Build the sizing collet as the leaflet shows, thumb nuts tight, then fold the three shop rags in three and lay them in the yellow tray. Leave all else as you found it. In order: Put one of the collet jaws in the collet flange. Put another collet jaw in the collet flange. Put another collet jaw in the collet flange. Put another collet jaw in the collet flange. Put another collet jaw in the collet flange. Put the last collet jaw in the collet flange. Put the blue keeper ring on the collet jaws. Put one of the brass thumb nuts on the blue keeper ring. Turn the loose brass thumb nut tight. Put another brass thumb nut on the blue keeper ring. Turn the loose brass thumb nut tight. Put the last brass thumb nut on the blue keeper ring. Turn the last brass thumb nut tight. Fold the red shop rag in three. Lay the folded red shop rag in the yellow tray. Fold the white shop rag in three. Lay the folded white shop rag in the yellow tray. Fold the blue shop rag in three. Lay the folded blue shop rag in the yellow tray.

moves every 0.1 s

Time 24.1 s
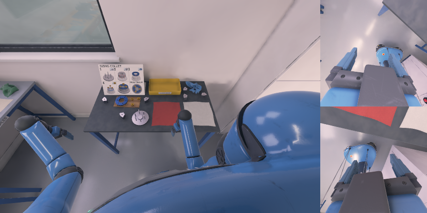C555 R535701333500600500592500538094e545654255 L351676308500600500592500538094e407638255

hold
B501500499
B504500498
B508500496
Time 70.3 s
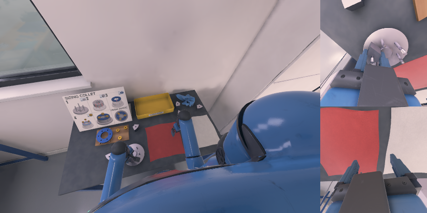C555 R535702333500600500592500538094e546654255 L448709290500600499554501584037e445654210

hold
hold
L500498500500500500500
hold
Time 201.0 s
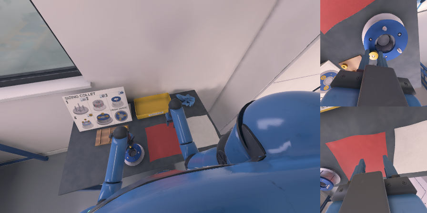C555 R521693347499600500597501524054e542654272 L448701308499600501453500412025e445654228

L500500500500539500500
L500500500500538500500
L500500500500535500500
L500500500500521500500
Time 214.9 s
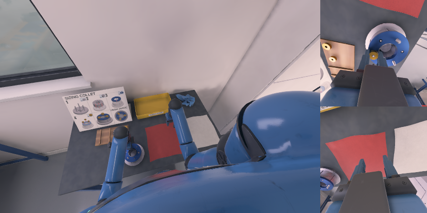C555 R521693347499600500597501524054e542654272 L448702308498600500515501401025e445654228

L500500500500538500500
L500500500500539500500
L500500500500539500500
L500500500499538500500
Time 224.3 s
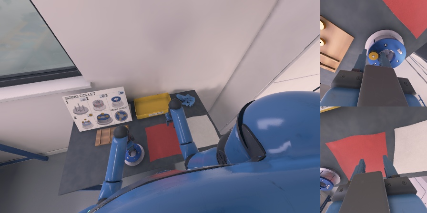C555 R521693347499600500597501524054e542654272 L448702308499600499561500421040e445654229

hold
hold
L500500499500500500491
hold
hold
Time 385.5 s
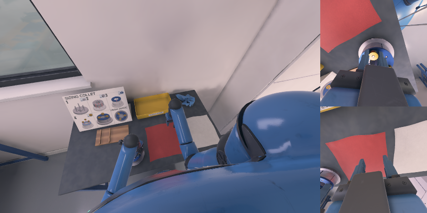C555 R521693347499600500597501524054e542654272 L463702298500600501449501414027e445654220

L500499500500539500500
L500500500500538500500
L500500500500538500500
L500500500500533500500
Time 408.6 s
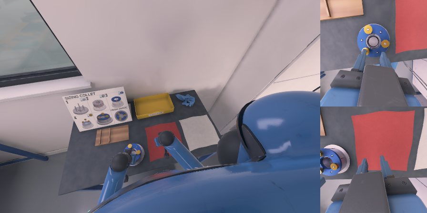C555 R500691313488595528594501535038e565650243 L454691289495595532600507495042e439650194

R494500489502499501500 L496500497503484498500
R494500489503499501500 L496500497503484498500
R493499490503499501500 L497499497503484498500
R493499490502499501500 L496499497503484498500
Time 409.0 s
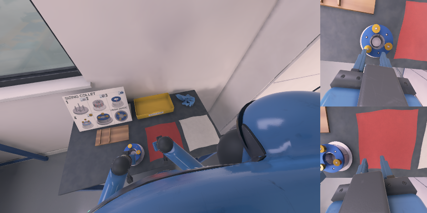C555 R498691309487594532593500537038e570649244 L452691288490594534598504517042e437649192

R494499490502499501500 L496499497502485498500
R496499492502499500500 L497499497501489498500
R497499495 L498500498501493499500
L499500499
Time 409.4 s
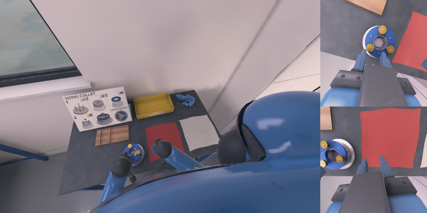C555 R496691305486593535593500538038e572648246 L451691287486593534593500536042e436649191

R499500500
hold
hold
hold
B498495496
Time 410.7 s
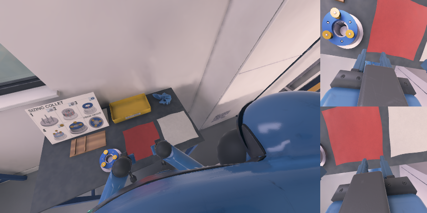C555 R494691305486593534593500538038e569649247 L450690287485593534593501538042e433649191

B496492493
hold
R497500500500500500500
hold
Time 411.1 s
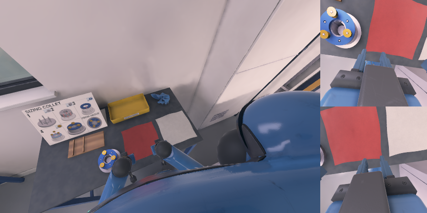C555 R495691305486593534593500538038e573649246 L451691287486593534593500538042e436649191

hold
hold
hold
hold
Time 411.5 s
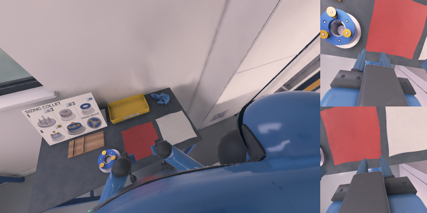C555 R495691305485593534593500538038e572648246 L451691287486593534593500538042e435649191

hold
hold
R499501500 L499501500
R500506500e500507500 L500506500e500507500
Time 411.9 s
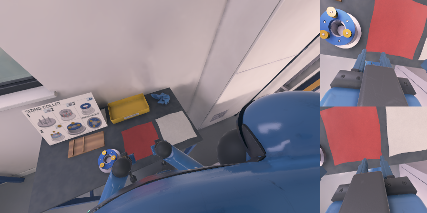C555 R495691305486593534593500538038e573648246 L451691287486593535593500538042e436649191

R501513500e500515500 L501514500e500515500
R501517500e500518500 L501517500e500518500
R500514500e500515500 L500514500e500515500
R500507500e500508500 L500507500e500508500
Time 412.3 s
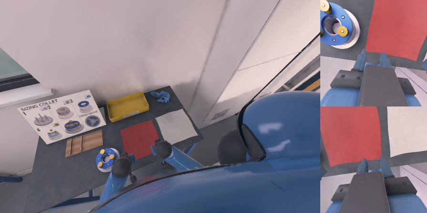C555 R495691305486593534593500538038e572648246 L451691287486593534593500538042e436648191

hold
hold
R500501500 L500500500
hold
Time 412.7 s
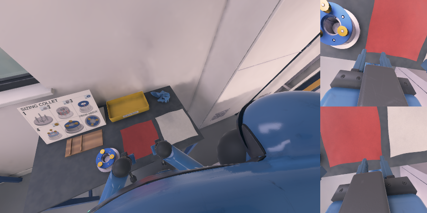C555 R495691305486593534593500538038e572648246 L451691287486593535593500538042e436649191

L500500500500500500496
R500503500 L499504500
R500508500 L499509501
R500517501 L499517502
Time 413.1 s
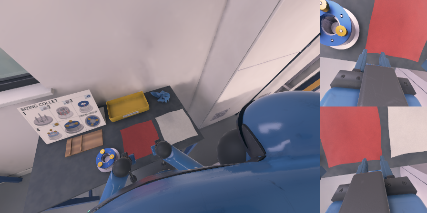C555 R495693305486593534593500538038e573648246 L451693287486593534593500538038e436649191

R501526501 L498525503
R501530501 L498530503
R501530502 L498530503
R500523502 L498523502
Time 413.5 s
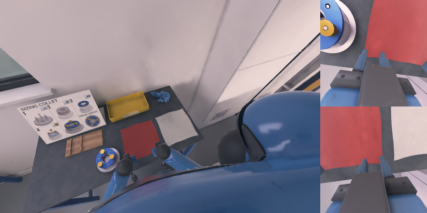C555 R495705306486593534593500538038e573648245 L450705288486593534593500538038e437649191

R500514501 L499514501
R500506500 L499506500
hold
hold
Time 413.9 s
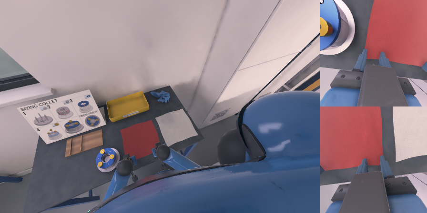C555 R495709306486593534593500538038e572648245 L449709289486593535593500538038e437649191

L501500500
R500500500
R500501500 L500501500
R500502500 L499502501
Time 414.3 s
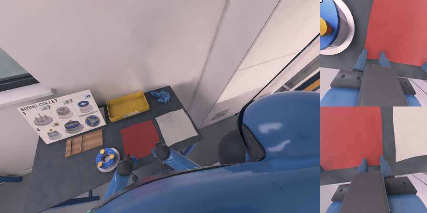C555 R495709306486593534593500538038e572648245 L449709289486593534593500538038e437649191

R500502501
L500501501
R500502501 L500502501
L500502501
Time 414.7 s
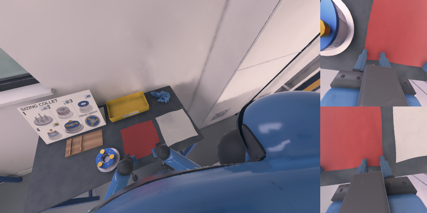C555 R495710307486593534593500538038e572648245 L449710289486593535593500538038e437649192

R499502501 L500502500
L499502500
L499503501
R499502501
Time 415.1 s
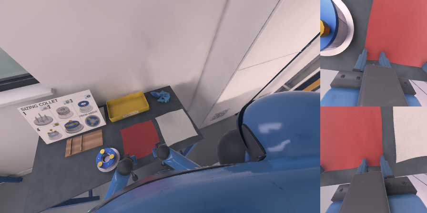C555 R495710307486593534593500538038e571649246 L449711290486593535593500538038e437649192

L500502501
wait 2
R499502501500500500492 L500502501500500500492
R497502500 L501502501
R496502499 L503502502
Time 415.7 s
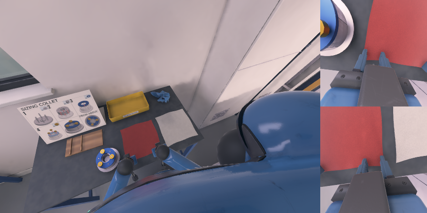C555 R495710307486593535593500538038e571649246 L449710290486593535593500538033e437650193

R495502499 L503502502500500500492
R496502499500500500492 L503502502
R496502499 L503502502500500499492
R496502499500500500492 L504503503
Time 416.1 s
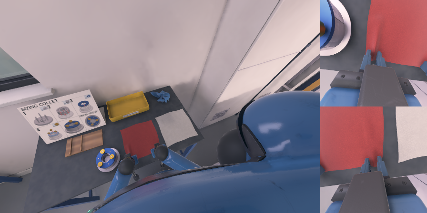C555 R494710306486593535593499538023e571649247 L451710290486593535593500538017e437650193

R495502499 L504502502500500500493
R496502499499500500493 L504502502
R496502499 L504503502500500500496
R497502499500500500497 L504503502
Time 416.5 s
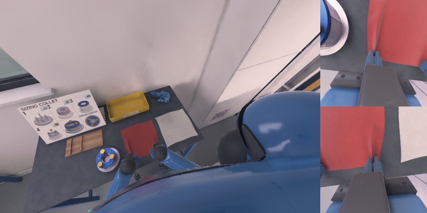C555 R492710306486593535593500538008e570649248 L452710291486593535593500537005e436650195

L502503501500500499497
R500503500500500500497
L500502501
hold
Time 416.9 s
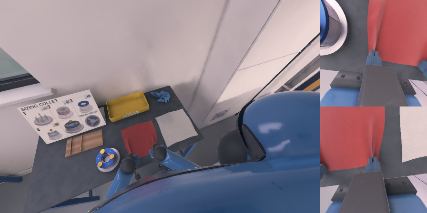C555 R491710306486593535592499538002e570650249 L453710291486593535593500537002e436650195

hold
R500501501498501500500 L500500501498500500500
R500498501496501499500 L500497501496500499500
R499492502494500498500 L499492502494499498500
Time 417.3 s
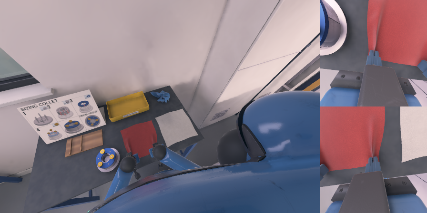C555 R491710306487594532593500538002e569650248 L453710291487594532593500537002e437651196

R499488504492500497500 L498488504492499497500
R499487506491500496500 L497488506491500497500
R497488508491500496500 L496488507492500497500
R496490510492500496500 L496490509492500497500
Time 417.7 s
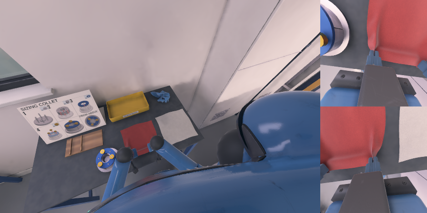C555 R490704309491598518593501538002e561652250 L452704294492598519593500538002e441653203

R496492511493500496500 L496491510492500497500
R496493511492500497500 L495493511492500497500
R496494512492501497500 L495495512492500497500
R496496513493501496500 L495496512492500497500
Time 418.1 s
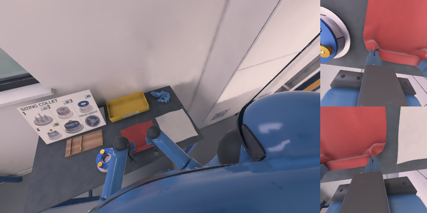C555 R488701313496600508593501537002e551654256 L450701298497600509593500538002e444654214

R495498513493500496500 L494497512492500498500
R495499513493500497500 L494499513492499498500
R495500513493500497500 L494500513493499497500
R495501513493500497500 L494501512493500497500
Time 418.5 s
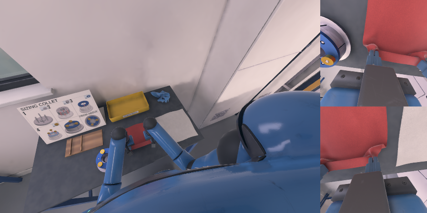C555 R486701319501600495593501537002e542654265 L447701305502600496592500538002e445654227

R495503513493500497500 L494503512492500498500
R496505512492500496500 L495505512492500497500
R496506511492500496500 L495506511492500497500
R496508511492500497500 L495508510492500497500
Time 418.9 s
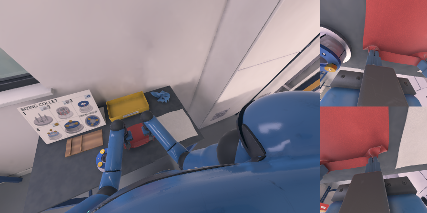C555 R484703324506599484593501537002e534653274 L445703309506599485592500538002e444652239

R497509509492500496500 L496509509492500497500
R498511507492500496500 L497511507491500497500
R498512505492500496500 L498512504491500497500
R499509503493500497500 L499509502494500498500
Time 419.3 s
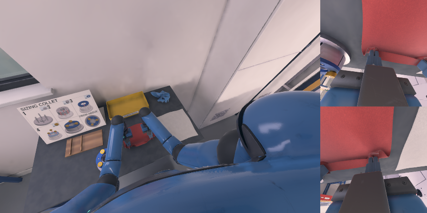C555 R482708327512595470593501537002e527650283 L444708313512595470592500538002e443649250

R500505502496500498500 L499505501496500499500
R501503500 L499503500
L499503499500500500500
hold
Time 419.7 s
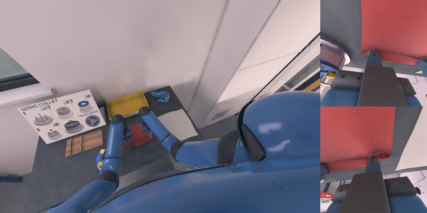C555 R482709328512594468593501537002e525649286 L444708313513594468592500538002e442648253

hold
R500500501500500500500 L500500501500500500500
hold
R500501500
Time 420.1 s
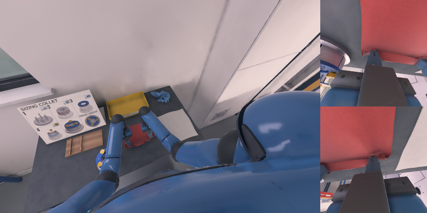C555 R482709328512594467593501537002e525649285 L444708314514594468592499538002e442648253

L500501499
hold
hold
hold
R500500500 L500500500
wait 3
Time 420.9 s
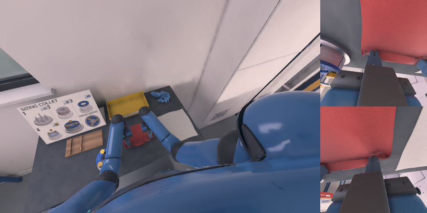C555 R482709328512594468593501537002e525649285 L444708313514594468592499538002e442648253

R500500500500500500532 L500500500500500500532
hold
hold
hold
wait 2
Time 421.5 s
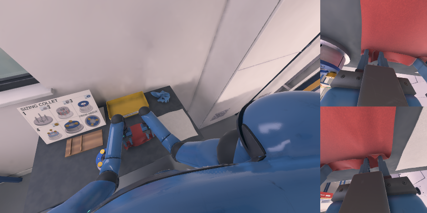C555 R482709328512594468593501537034e525649285 L444708313514594468592499538034e442648252

hold
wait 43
R501500500 L499500500
R503500501 L498501499
R505499502500500499500 L495500498500500501500
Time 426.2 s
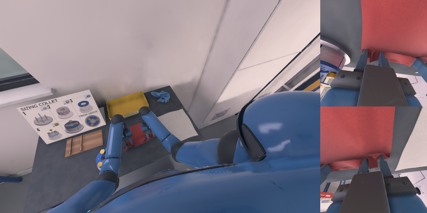C555 R483709328512594468593501537034e526649285 L443708313514594468592499538034e442648252

R506495505 L492497498
R506493508501499500500 L490495501500501501500
R502495511 L491497507
R499498513501500500500 L493498511501500501500
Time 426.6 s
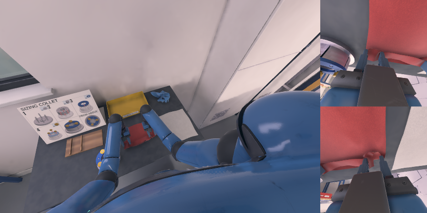C555 R485707331513594468592500538034e526649287 L440707314512594468593501537034e441648254

R496499514 L494498513
R495499513501500500500 L495499513501500500500
R495499513 L495499513501500500500
R496499513501500500500 L495499513
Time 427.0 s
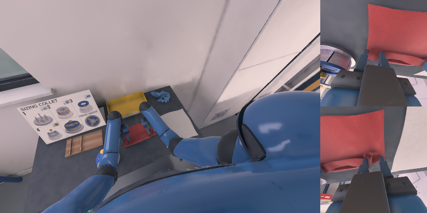C555 R483706337513594469593500538034e523647291 L437707320512594469593501538034e440646258

R496499514 L495499513501500501500
R496499514501500501500 L495499513
R496498513502500501500 L495498513501500500500
R496497513 L495497512502500500500
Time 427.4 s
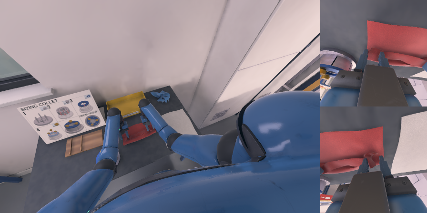C555 R481706344512595471593500538034e520644296 L435706326511595470593501538034e439643264

R496496513502500501500 L495495512502500501500
R496494512503500501500 L495494512502500501500
R496493511503500501500 L496493512503500501500
R496492511502500501500 L496493511503500501500
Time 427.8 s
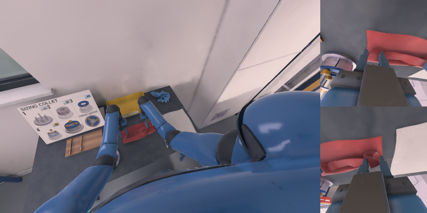C555 R479704349511596474593500538034e519642299 L433704331510596474593501538034e438641268

R496492512502500501500 L495492511503500501500
R496493511502500501500 L495493510502500501500
R497496508502500501500 L497496507
R499497505 L499498504501500500500
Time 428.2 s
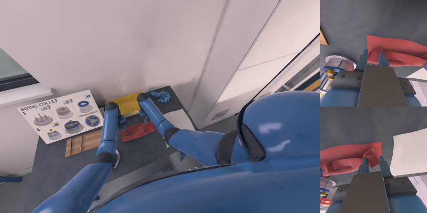C555 R477701354509597477593500538034e517641301 L431701335509597476593501538034e438639270

L500498502
R500499500
hold
hold
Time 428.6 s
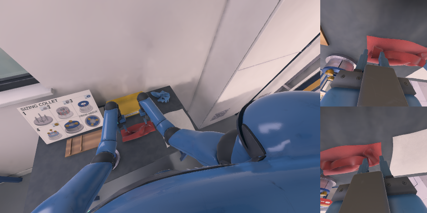C555 R477701354509597477593500538034e517640302 L431701336509597477593500538034e437639270

hold
hold
R500500500
hold
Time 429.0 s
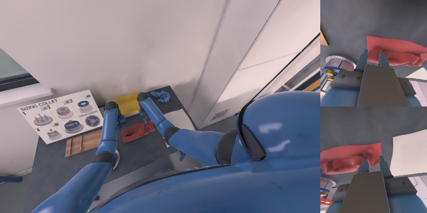C555 R477701354509597478593500538034e517640302 L431701336509597477593500538034e438639270

hold
hold
hold
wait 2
R500500500500498500492 L499500500500502500492
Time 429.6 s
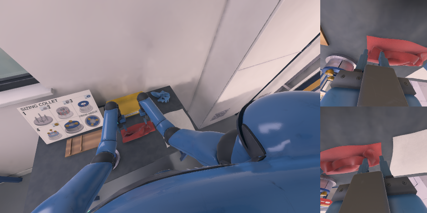C555 R477701355509597478592500538034e517640302 L431701336509597477593500537034e438639270

R500500500500495501500 L499499500501505500500
R501499501501491501500 L499499500502510500500
R502499501501487502500 L498499499502514499500
R502499501501485503500 L498499499502515499500
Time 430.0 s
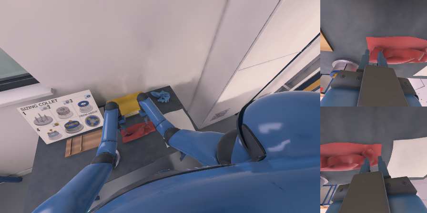C555 R478701355510597480587501550026e517641301 L430701336506597478597499524026e438639270

R502499502501484503500 L498500500502515499500
R502499502501484502500 L498500500502515499500
R502500502501485502500 L497499500503515499500
R502500501501485502500 L497499500503515499500
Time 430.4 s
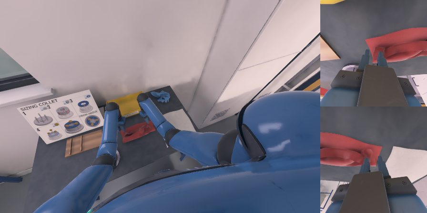C555 R479700356511598484572504569026e518642300 L429701336503598481600497500026e438641268

R502499501501485502497 L498499500502515499497
R501499502501485503500 L498499500502515499500
R501499502501485503500 L498499500502515499500
R502499502501485502500 L498499500502515499500
